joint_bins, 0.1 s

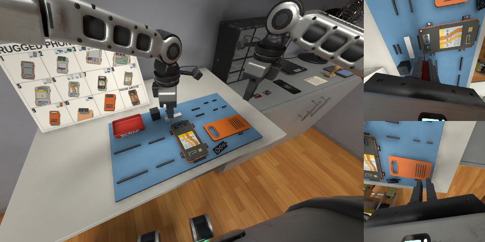R joints 81 67 -67 108 91 -105 9, 407 -328 140, 0 0 -100, 50 -86 0, 11. L joints 116 -7 -123 75 127 -66 143, 444 -67 90, 0 0 -100, -97 23 0, 12. Torso joints 383. Base. Head -15 47. Camera 117 -21 405, 65 -17 -74, -26 -97 0

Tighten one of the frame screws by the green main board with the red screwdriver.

128 128 128 128 128 128 128 25 128 128 128 128 128 128 128 0 128 128 128 128 128 128
